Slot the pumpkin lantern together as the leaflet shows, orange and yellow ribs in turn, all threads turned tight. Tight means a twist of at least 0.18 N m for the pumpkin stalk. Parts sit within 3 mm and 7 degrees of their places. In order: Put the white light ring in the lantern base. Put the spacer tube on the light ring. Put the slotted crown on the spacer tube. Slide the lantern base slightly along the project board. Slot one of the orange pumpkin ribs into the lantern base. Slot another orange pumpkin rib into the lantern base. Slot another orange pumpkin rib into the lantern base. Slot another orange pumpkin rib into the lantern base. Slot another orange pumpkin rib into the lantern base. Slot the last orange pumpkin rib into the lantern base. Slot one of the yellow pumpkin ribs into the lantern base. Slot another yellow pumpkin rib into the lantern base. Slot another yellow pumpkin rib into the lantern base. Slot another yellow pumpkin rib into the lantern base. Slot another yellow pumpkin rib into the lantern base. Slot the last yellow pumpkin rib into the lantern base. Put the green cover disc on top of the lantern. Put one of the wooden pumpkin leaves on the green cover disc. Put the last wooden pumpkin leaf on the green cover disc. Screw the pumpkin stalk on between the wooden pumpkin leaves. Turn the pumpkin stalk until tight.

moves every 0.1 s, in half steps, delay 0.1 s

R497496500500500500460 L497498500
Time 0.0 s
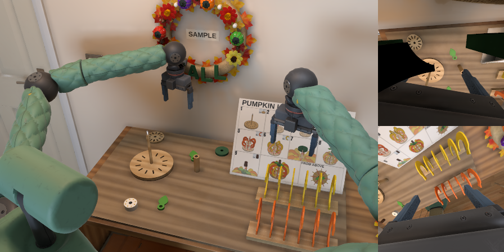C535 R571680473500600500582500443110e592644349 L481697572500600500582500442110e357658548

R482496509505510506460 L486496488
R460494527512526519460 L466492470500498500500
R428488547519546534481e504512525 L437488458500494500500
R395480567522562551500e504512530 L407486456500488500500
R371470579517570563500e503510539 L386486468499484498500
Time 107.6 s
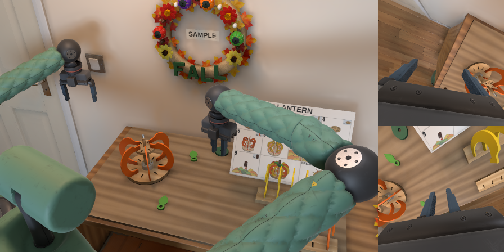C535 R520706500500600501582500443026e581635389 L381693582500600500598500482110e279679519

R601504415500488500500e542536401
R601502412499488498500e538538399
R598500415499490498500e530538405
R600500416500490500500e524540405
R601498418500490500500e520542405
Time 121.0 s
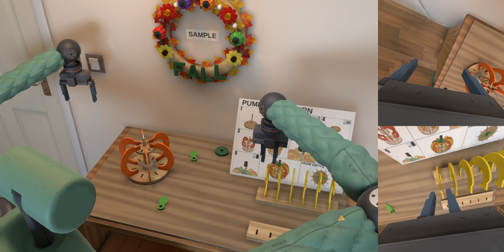C535 R559710494500600500595500469026e589643371 L381693582500600500598500482110e279679519

hold
hold
hold
R500522497
R500546497
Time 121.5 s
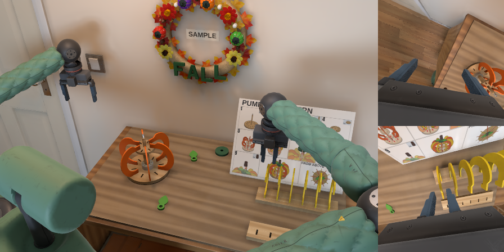C535 R559710494500600500595500469026e589643371 L381693582500600500598500482110e279679519

R502552499500502500500
R502544499e503516520
R500526497
R500510497500500500474
hold
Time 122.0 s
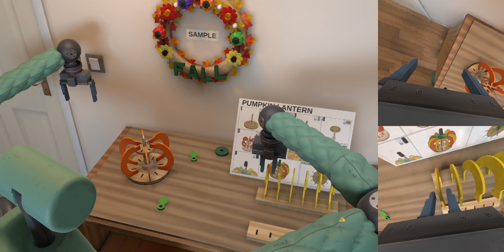C535 R559722494500600500595500468026e591647372 L381693582500600500598500482110e279679519

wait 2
R500498497
hold
R500494497
R500472497
R496446498502498499500
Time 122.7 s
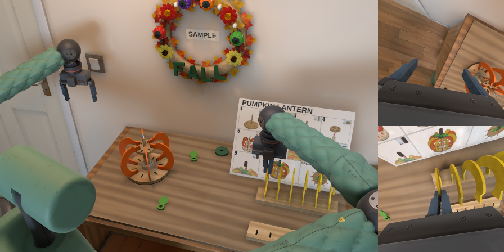C535 R559721494500600499595500468004e591647373 L381693582500600500598500482110e279679519

R471428505502482499500e485474520
R443424515500466500500e478470540
R414430527500456500500e473470559
R395440535498454501500e469474573
R386450536498452501500e465478581
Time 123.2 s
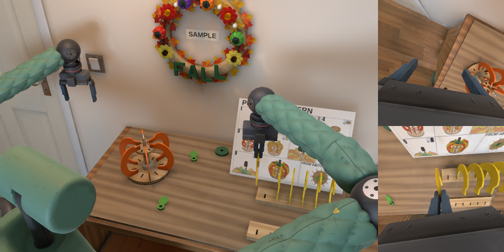C535 R548704498500600500599500489004e587640377 L381693582500600500598500483110e279679519

R382454537501450502500e462480584
R380458536501444502500e460482588
R382464535501442502500e457488590
R380468536500438500500e455496594
R376472539500434500500e448500599
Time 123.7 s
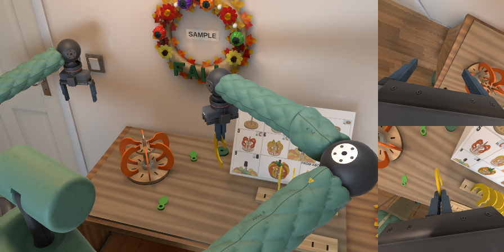C535 R516693508500600500593500538004e576633397 L381693582500600500598500482110e279679519

R379474540501434502500e444502597
R377474538501436502500e442506597
R379474537501438502500e436506596
R376474537500436500500e429508597
R378476535500436500500e423512596
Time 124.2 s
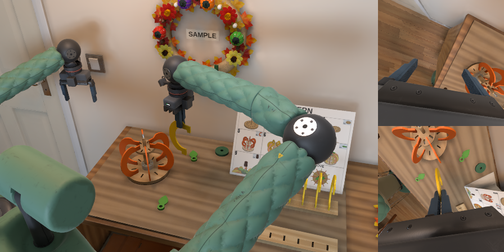C535 R482686520500600500553500585004e561631421 L381693582500600500598500482110e279678519

R376480537501436502500e419514594
R376484537501438502500e415516593
R380486536501442502500e413520587
R398492529501456502500e419518574
R415496524501470502500e427516560
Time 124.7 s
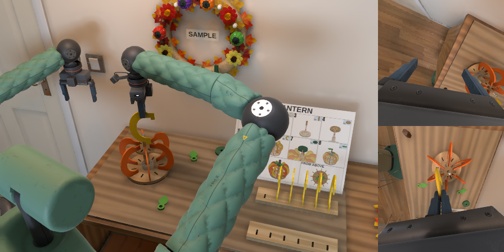C535 R448682531500600499497501600004e540633443 L381693582500600500598500482110e279678519

R435496518503482500500
R452498513502488499500
R474498505
hold
hold
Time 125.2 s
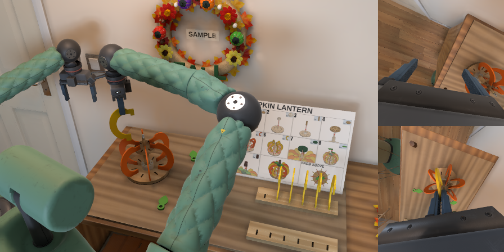C535 R432682536501600500480500598004e527634452 L381693582500600500598500482110e279678519

hold
hold
hold
hold
hold
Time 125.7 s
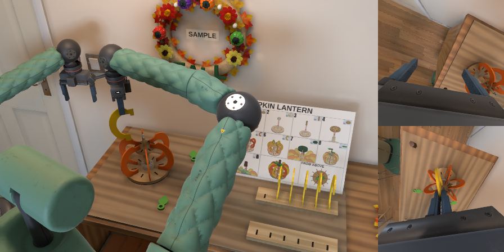C535 R432682536500600500480500598004e527634452 L381693582500600500598500482110e279678519

hold
R499524498
R497554500e499536521
R499580498e500542523
R500592497e505550522
R500598497e504558525
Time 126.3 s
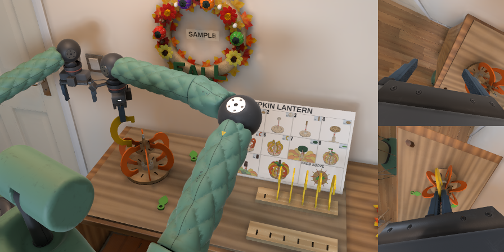C535 R432693536500600500480500598004e528639454 L381693582500600500598500482110e279678519

R499594496e504558525
R499580496e500550523
R499558496e498538517
R500532497e494524512
hold
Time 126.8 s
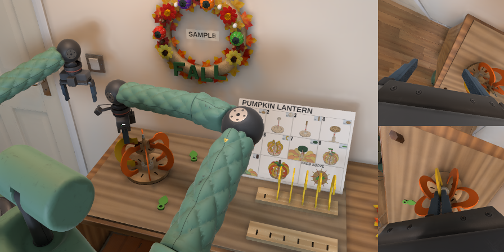C535 R431716536500600500480500598004e531650458 L381693582500600500598500482110e279678519

hold
hold
R502510496
R500520497
R500514497
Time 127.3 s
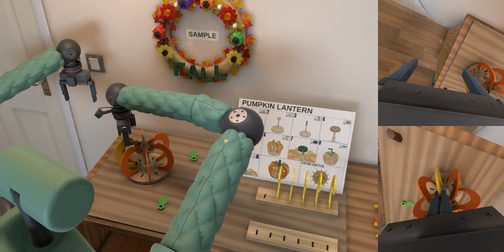C535 R432719536500600500480500598004e531651458 L381693582500600500598500482110e279678519

R500506497
hold
R500496497501500502500
R500496497
R500500497
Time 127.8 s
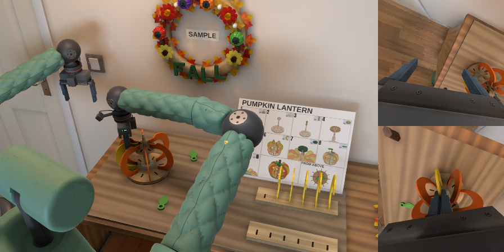C535 R432721536500600500480500598004e531652459 L381693582500600500598500482110e279678519

R500502497500500500513
R500502497
hold
hold
R500492497
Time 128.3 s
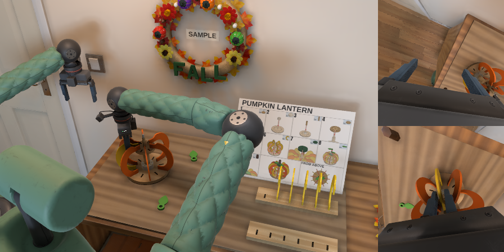C535 R432722536500600500480500598017e531653459 L381693582500600500598500482110e279678519

R500470497
R505448493500504500500e493482498
R529432485500518500500e510464480
R557426473500534500500
R586438460500542500500
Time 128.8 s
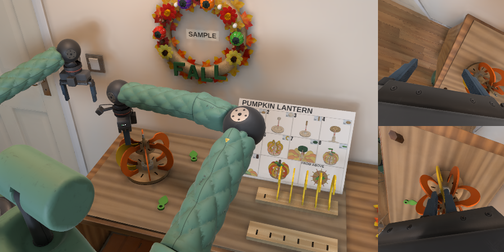C535 R434713535500600500486500599017e533647456 L381693582500600500598500482110e279678519

R605452455500546500509e570476437
R614468454500546500500e571478431
R618476453500548500500e571484426
R619484454500550500500e569492425
R621492456500552500500e565498428
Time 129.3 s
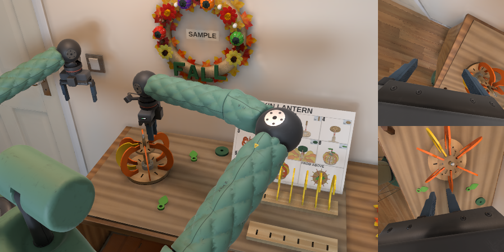C535 R462702524500600500528500596026e553638436 L381693582500600500598500482110e279678519

R620502459499554498500e561502429
R621510460499556498500e557506430
R620514461500556500500e552510431
R623512462500554500500e551512429
R621510460500550500500e545514431
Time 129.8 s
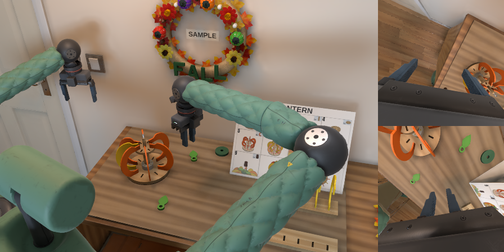C535 R495703514500600500572500569026e571637412 L381693582500600500598500482110e279678519

R621508460499550498500e541514432
R623506459499552498500e537512430
R619504460500552500500e534514433
R620506459500554500500e532516434
R619506460500556500500e526516439
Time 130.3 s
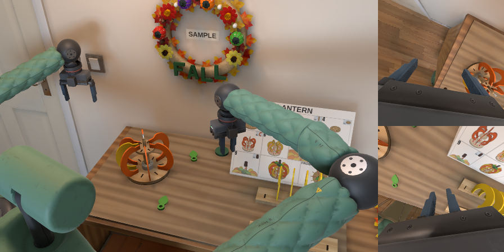C535 R528706503500600500596500527026e583640389 L381693582500600500598500482110e279679519

R617508461500556500500e522516444
R613508462499552498500e520518451
R602506465499542498500e516518459
R585506471502530499500e512516470
R565504479502520499500
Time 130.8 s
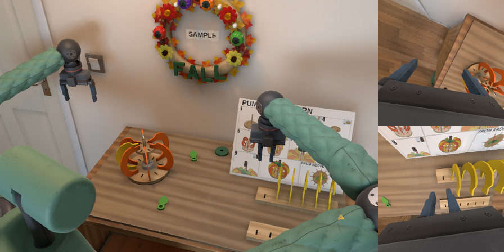C535 R559709494499600500598501479026e590643371 L381693582500600500598500482110e279679519

R546500484499512498500
R525500490
R509498495
hold
hold
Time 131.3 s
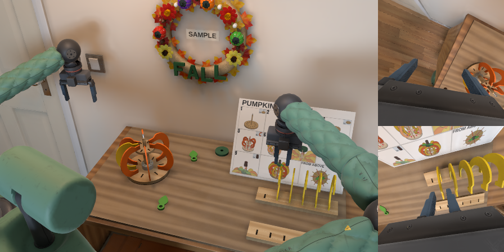C535 R570710491500600499595500469026e591645366 L381693582500600500598500482110e279679519

hold
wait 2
R500522497
R499546496
R500554497501502502500e505522516
R500544497
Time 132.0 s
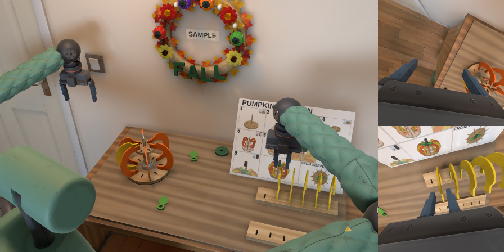C535 R569715491500600499595500469026e592648366 L381693582500600500598500482110e279679519

R499526496
R499508496500500500474
R499500498
hold
hold
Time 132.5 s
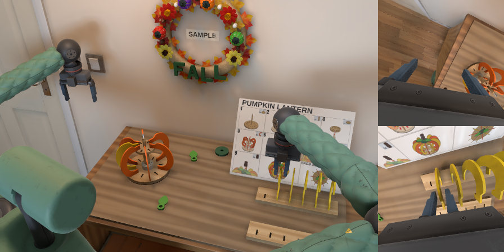C535 R569722491500600500595500468010e593650367 L381693582500600500598500482110e279679519

hold
hold
R500494497
R500472497
R498446497502496499500
R480432500502478499500e490476516
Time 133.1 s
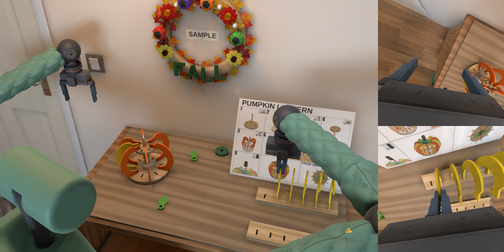C535 R569718491500600500595500468004e593649366 L381693582500600500598500482110e279679519

R458434508500458500500e487476528
R430442517500442500500e483478546
R407448525500430500500e482482558
R396454526500428500500e479484567
R393458526498428501500e479488567
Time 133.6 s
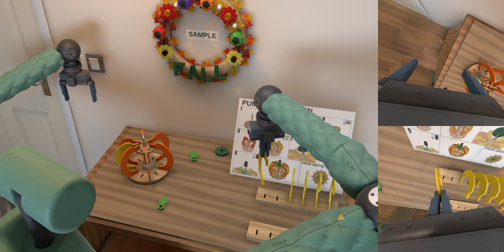C535 R552702495500600500599500517004e589642372 L381693582500600500598500483110e279679519

R396462523500430500500e476490570
R399466524501428502500e476492570
R402472521501428502500e476498573
R405478522500428500500e474500574
R409482523500430500500e473504575
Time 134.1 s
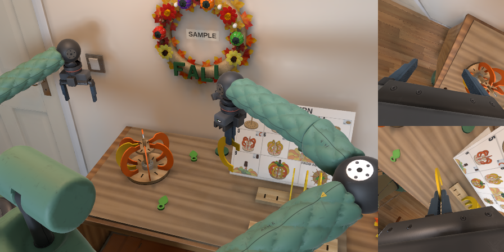C535 R524694502500600500567500574004e583638388 L381693582500600500598500482110e279679519

R406482523501428502500e470504578
R405480522501430502500e467504577
R398478522500428500500e459504583
R395476525500428500500e454506587
R397474525501430502500e453508586
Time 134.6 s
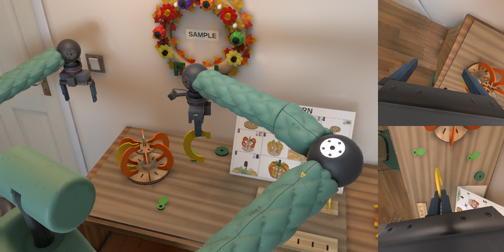C535 R498689510501600500505500600004e574638406 L381693582500600500598500482110e279679519

R399474524501428502500e449506584
R403478523500430500500e448510582
R406478520500430500500e446514581
R406478520501428502500e444516577
R409482521501428502500e441518577
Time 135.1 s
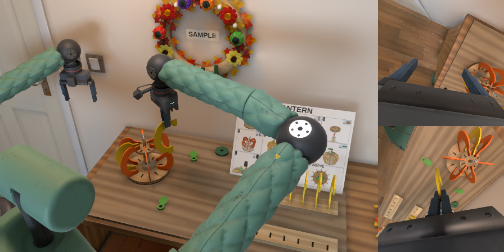C535 R471683517500600500442500581004e561638426 L381693582500600500598500482110e279678519

R408486522500430500500e438520577
R412490521500440500500e436520574
R416496520500450500500e437518565
R433500515501466502500e447514552
R451500508501480502500e460512539
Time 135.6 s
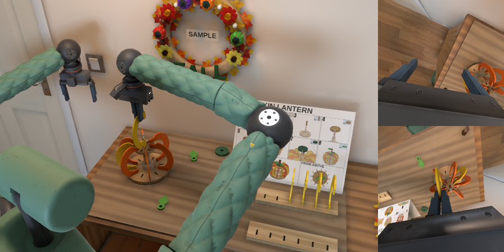C535 R447681523500600499407501538004e546641443 L381693582500600500598500482110e279679519

R477498503501490502500
hold
hold
hold
hold
